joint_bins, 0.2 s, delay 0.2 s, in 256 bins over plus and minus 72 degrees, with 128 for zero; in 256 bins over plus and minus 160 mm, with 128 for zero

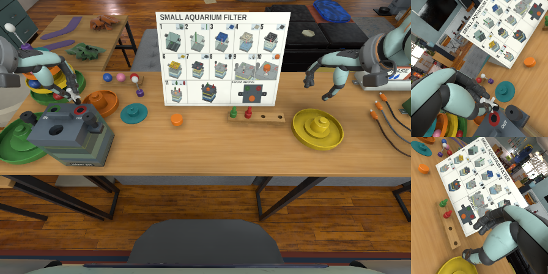R joints 93 96 -88 127 100 -53 43, 431 -266 230, 0 0 -100, 89 45 0, 37, tips 13 15 104, 20 64 105, 5 64 105. L joints 94 106 -86 132 100 -59 53, 404 303 250, 1 0 -100, -96 28 -1, 4, tips 13 -30 105, 20 -47 106, 5 -46 106. Torso joints 351. Base. Head 0 54. Camera 91 0 543, 55 0 -84, 0 -100 0

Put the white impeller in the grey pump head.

128 128 128 128 128 128 128 116 128 128 128 128 128 128 128 128 128 124 137 124 128 131 136 112 0 128 128 128 128 128 128 128 128 128 128 128 128 128 128 128
